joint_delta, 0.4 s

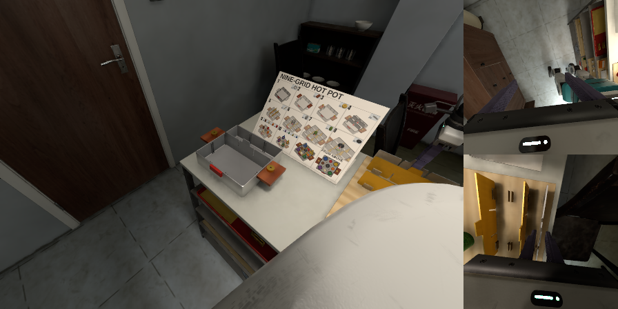R joints 61 91 -105 23 -48 73 -84, 131 -842 89, 1 -2 -100, 18 -98 2, 24. L joints -1 130 40 100 -40 111 -144, 301 322 496, 0 0 -100, 0 -100 0, 128. Torso joints 402. Base. Head -34 45. Camera 137 -46 574, 59 -40 -70, -57 -82 0

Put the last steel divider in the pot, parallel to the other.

R500500500499500500500476 B500500500 E501500
